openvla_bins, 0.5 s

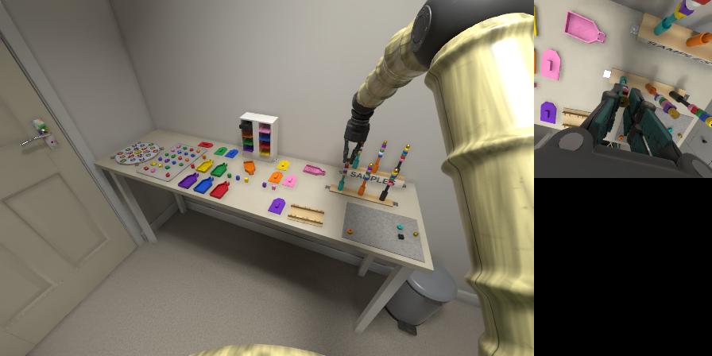R 342 -87 872, 0 78 62, 93 24 -29, 13. Camera 1456, 0 -79 -62

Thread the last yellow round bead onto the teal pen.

128 137 135 128 128 128 0
